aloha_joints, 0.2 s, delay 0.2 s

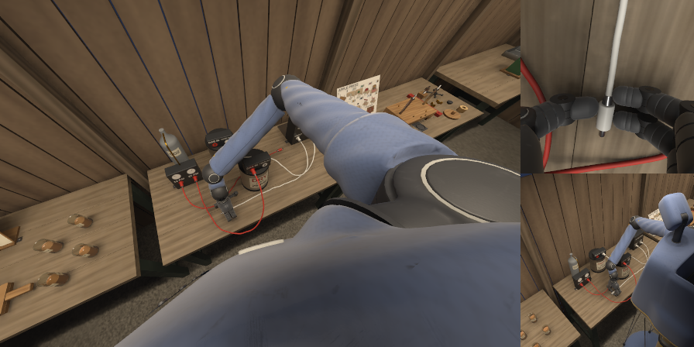R joints 73 17 -125 105 -53 -25 -14, 509 -14 2, -1 2 -100, -99 -13 0, 14, tips 0 -21 158, 15 14 159, -15 17 160. Torso joints 930. Base. Head -26 58. Camera 118 -35 971, 47 -23 -85, -44 -90 0
[1.272, 0.301, -2.185, 1.827, -0.926, -0.440, -0.237, 0.09, 0.000, -0.021, 0.158, 0.015, 0.014, 0.159, -0.015, 0.017, 0.160, 0.930, 0.000, 0.000, 0.000, -0.454, 1.013]

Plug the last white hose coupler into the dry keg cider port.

[1.270, 0.300, -2.185, 1.823, -0.924, -0.440, -0.240, 0.00, 0.000, 0.003, 0.144, 0.015, -0.003, 0.149, -0.015, -0.004, 0.149, 0.930, 0.000, 0.000, 0.000, -0.452, 1.013]
